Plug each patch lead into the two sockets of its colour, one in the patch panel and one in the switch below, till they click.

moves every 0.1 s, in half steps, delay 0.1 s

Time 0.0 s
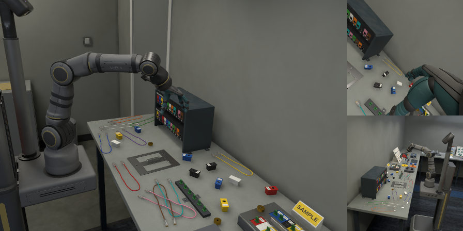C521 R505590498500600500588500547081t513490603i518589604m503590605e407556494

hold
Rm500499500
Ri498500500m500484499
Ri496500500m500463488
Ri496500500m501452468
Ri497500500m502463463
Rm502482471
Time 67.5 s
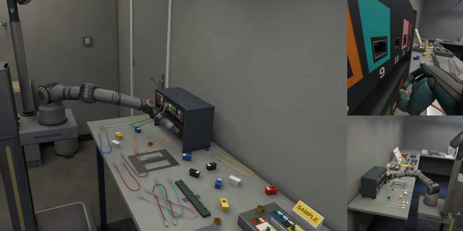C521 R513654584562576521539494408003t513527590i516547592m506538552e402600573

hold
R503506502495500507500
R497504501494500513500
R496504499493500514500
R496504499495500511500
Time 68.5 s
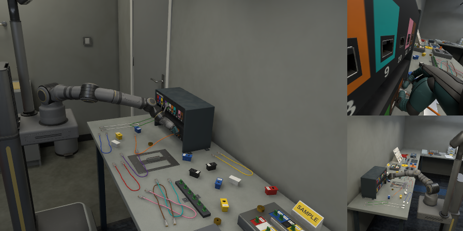C521 R513654584556581519540493409003t515527591i516547592m506538552e402600574

R500502500501500498500
R502502501t503513494i502489493
Rt501505498i500496498
R502502501501500498500t500499500i500501500
Rt500498500
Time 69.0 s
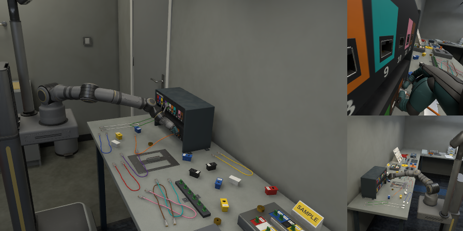C521 R513654584557580519540493409003t515527591i515547592m506538552e402600574

Rt500497500i500502500
R500502500t500497500i500503500
Rt500496500i500506500m500500502
Rt500499500i500506500m500499505
Ri499504500
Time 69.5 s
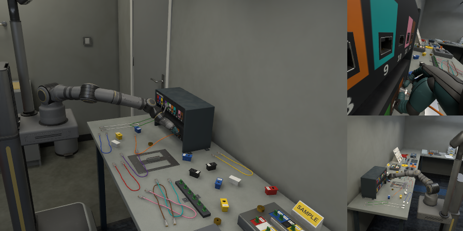C521 R513655584557580519540494409010t515523590i516553592m506538554e402600574

Rt500501500m500500505
R500498500m500500505
hold
Rm500499503
hold
Rm500500501
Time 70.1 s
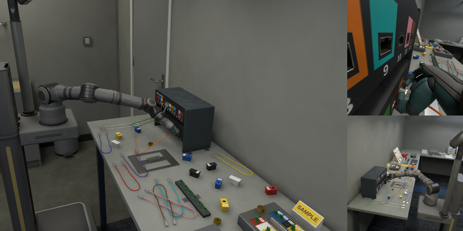C521 R513655584557580519540494409009t515524590i515554592m506537562e402600574

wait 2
R492504494507498490500t500501500
R484508489512498482500
R484506489512498482500
hold
R496500499
hold
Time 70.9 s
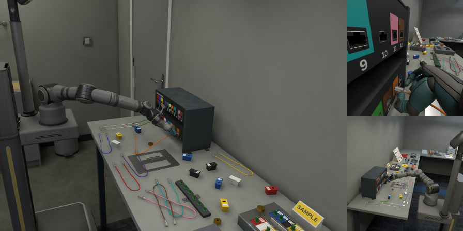C521 R511655583564573524540495409008t515525590i515554592m506537562e399599568

hold
Rt499502500i500497500
Rt500504500i501495500
Rt500504500
Ri501495500
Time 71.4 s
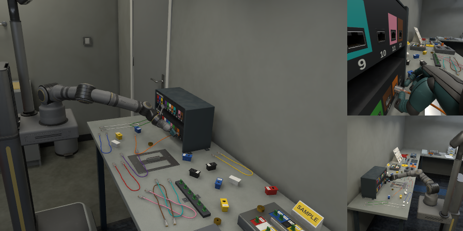C521 R511655583564573525540496409005t515527591i515551592m506537562e399599568

Rt500497500i500495500
Rt500499499i500498499
Rt501507496i501493495m500500498
Rt501514493i502489492m500500497
Rt502515492i503488492
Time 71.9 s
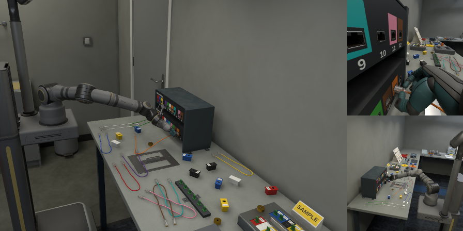C521 R511656583564573525540496409002t515527590i516547591m506537561e399599568

Rt501516492i502486492m500500497
Rt501516492m500500497
hold
Rt502516491m500500497
hold
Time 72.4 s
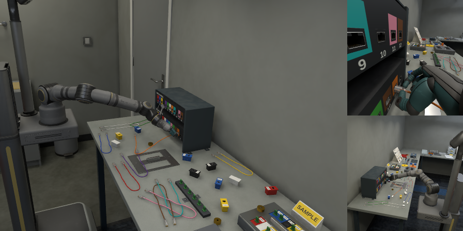C521 R511655583564573525540496409002t515528591i516547592m506537557e399599568

hold
R505500503i502486490m500500498
R511500505t502520487i503482486
R513502506t503521486i504481485m500501498
R513502506t503523485i504480485
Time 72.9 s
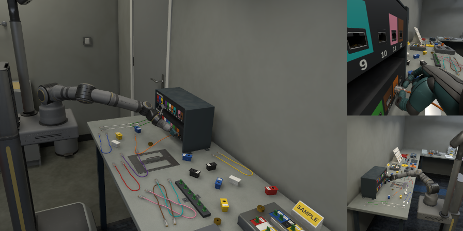C521 R511655584564573525540496409002t515528590i516547592m506537554e400600569

R514504507
R517506507
R517508507
hold
hold
